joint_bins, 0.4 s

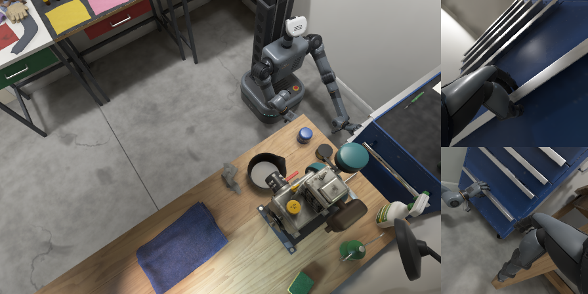R joints 19 -9 11 143 11 -116 -19, 466 -233 485, 18 9 -98, 92 35 20, 96, tips 17 -13 122, 29 106 124, 6 107 125, -18 107 121. L joints 40 16 -34 28 -129 -62 170, 771 157 339, 100 2 -9, -9 0 -100, 38, tips 17 -22 123, 26 -74 124, 6 -78 124, -15 -77 121. Torso joints 84. Base. Camera 939 -1036 2045, -36 19 -91, 55 83 -5

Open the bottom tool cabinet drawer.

128 128 128 128 128 128 128 255 128 128 128 128 128 128 128 128 128 128 128 128 128 128 128 128 128 128 128 90 128 126 128 128 130 128 128 132 128 128 130 128 128 128 128 128
